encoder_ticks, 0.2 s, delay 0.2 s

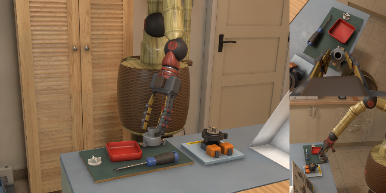R joints 13 2 67 80 -61 21 99, 575 -211 76, 26 -38 -89, -82 -57 0, 54. Torso joints 257. Base. Camera 1520 -568 445, -91 32 -26, 32 95 2
2192,2065,2808,2960,1352,2287,3170,54,257,0,0,2048

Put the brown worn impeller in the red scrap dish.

2188,2052,2795,2980,1368,2292,3158,54,257,0,0,2048
